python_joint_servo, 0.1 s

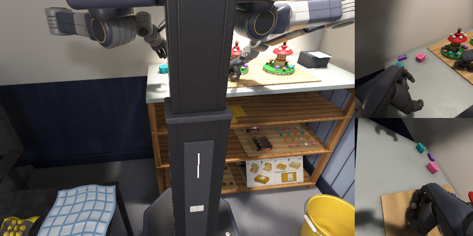R joints 81 90 -120 108 102 -27 -33, 402 -273 865, 0 0 -100, 71 71 0, 12, tips 17 28 107, 17 67 107, 6 43 75, -10 40 66, -21 39 60. L joints 45 89 -97 134 45 -63 104, 368 23 1002, -4 -43 -90, -100 9 0, 32, tips 15 -14 125, 15 -80 126, 7 -43 74, -10 -40 66, -22 -39 60. Torso joints 584. Base. Camera -568 82 1303, 83 -6 -55, -9 -100 -3
right.servo_j([1.421, 1.568, -2.102, 1.878, 1.778, -0.467, -0.577])
right.gripper.move(0.012)
right.move_thumb(0.017, 0.028, 0.107)
right.move_index(0.017, 0.067, 0.107)
right.move_middle(0.006, 0.043, 0.075)
right.move_ring(-0.010, 0.040, 0.066)
right.move_little(-0.021, 0.039, 0.060)
left.servo_j([0.781, 1.562, -1.686, 2.341, 0.791, -1.101, 1.819])
left.gripper.move(0.032)
left.move_thumb(0.015, -0.014, 0.125)
left.move_index(0.015, -0.080, 0.126)
left.move_middle(0.007, -0.043, 0.074)
left.move_ring(-0.010, -0.040, 0.066)
left.move_little(-0.022, -0.039, 0.060)
torso.move(0.584)
base.move(0.000, 0.000, 0.000)

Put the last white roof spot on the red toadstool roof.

right.servo_j([1.419, 1.569, -2.102, 1.878, 1.776, -0.465, -0.573])
right.move_thumb(0.017, 0.030, 0.107)
right.move_index(0.017, 0.065, 0.107)
left.move_little(-0.021, -0.039, 0.060)
